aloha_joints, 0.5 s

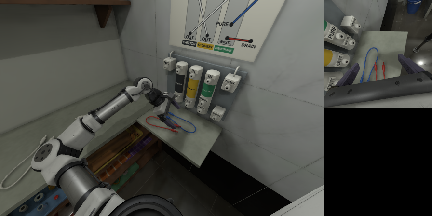R joints -44 83 73 116 -116 -77 55, 616 -221 147, -22 -61 -76, -82 54 -19, 110. Torso joints 576. Base. Head -19 41. Camera 250 -27 556, 72 -24 -66, -32 -95 0
[-0.770, 1.445, 1.269, 2.026, -2.017, -1.337, 0.963, 1.00, 0.576, 0.000, 0.000, 0.000, -0.324, 0.716]

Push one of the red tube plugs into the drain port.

[-0.734, 1.425, 1.228, 1.984, -2.060, -1.572, 0.962, 1.00, 0.578, 0.000, 0.000, 0.000, -0.326, 0.717]
